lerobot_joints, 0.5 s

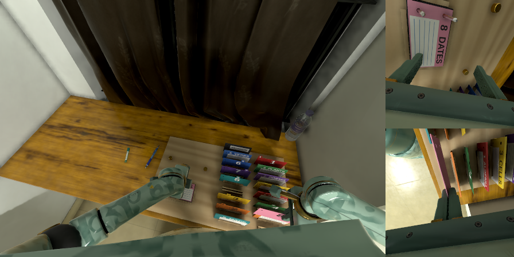R joints -28 56 -18 131 63 -94 1, 173 -314 929, -2 1 -100, 94 -33 -2, 1. L joints 19 12 -65 83 27 -73 -26, 354 8 833, 34 -17 -92, 87 -32 38, 96. Torso joints 511. Base. Camera 96 -7 1540, 60 -5 -80, -9 -100 0
{"right_j1.pos": -27.8, "right_j2.pos": 55.9, "right_j3.pos": -18.0, "right_j4.pos": 130.9, "right_j5.pos": 62.6, "right_j6.pos": -94.3, "right_j7.pos": 0.6, "right_grip.pos": 1, "left_j1.pos": 18.7, "left_j2.pos": 12.0, "left_j3.pos": -64.6, "left_j4.pos": 83.3, "left_j5.pos": 27.4, "left_j6.pos": -73.1, "left_j7.pos": -26.1, "left_grip.pos": 88, "t1.pos": 510.7, "forward.pos": 0.0, "left.pos": 0.0, "turn_left.pos": 0.0}

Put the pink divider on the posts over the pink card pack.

{"right_j1.pos": 3.9, "right_j2.pos": 39.2, "right_j3.pos": -30.4, "right_j4.pos": 114.8, "right_j5.pos": 80.7, "right_j6.pos": -118.7, "right_j7.pos": 11.4, "right_grip.pos": 0, "left_j1.pos": 14.1, "left_j2.pos": 13.7, "left_j3.pos": -68.2, "left_j4.pos": 88.7, "left_j5.pos": -2.0, "left_j6.pos": -56.9, "left_j7.pos": -18.7, "left_grip.pos": 88, "t1.pos": 511.1, "forward.pos": 0.0, "left.pos": 0.0, "turn_left.pos": 0.0}
